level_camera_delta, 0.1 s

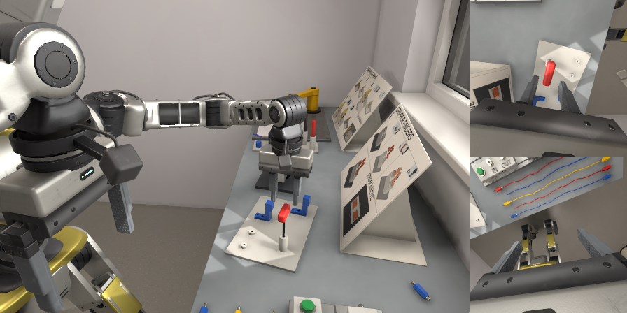R -168 249 279, 0 100 0, -30 0 -95, 110. L 98 420 645, 0 100 0, -92 0 39, 40. Base. Camera 577, -2 43 90, 100 4 0

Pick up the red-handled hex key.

R500500500 L499506492500501500500 B500500500
